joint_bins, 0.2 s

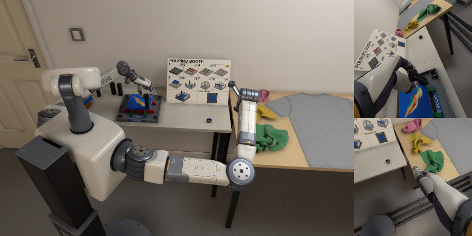R joints 76 70 -54 90 90 -90 50, 541 -391 1054, -24 48 -84, 85 -31 -42, 29, tips 55 104 74, 26 141 100, 4 153 102, -18 145 98, -40 123 85. L joints 66 38 -52 86 78 -72 -14, 633 151 967, 1 -3 -100, -61 79 -3, 19, tips 15 -30 124, 24 -63 126, 7 -64 125, -10 -43 56, -22 -41 51. Torso joints 661. Base. Camera -362 -614 1846, 67 37 -65, 48 -88 -1

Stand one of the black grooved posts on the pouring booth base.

128 128 128 128 128 128 128 75 128 128 128 128 128 128 128 128 128 128 128 128 128 128 128 125 113 123 118 134 130 106 11 128 128 128 128 128 128 128 128 128 128 128 128 128 128 128 128 128 128 128
